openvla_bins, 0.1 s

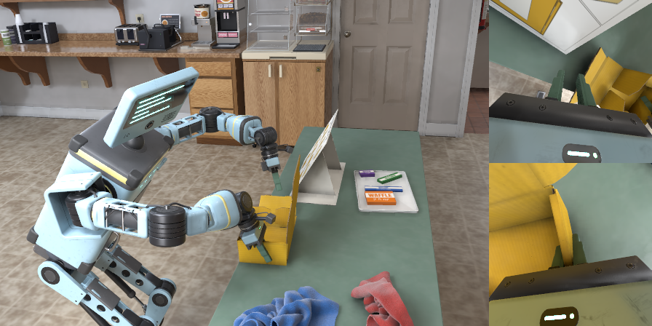R 77 304 1602, 47 84 27, -20 40 -90, 9. L 135 96 1972, 25 97 8, 4 7 -100, 24. Base. Camera 952, -5 -91 -40

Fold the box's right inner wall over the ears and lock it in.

128 128 128 128 128 128 15 128 135 132 128 127 129 55 128 128 128
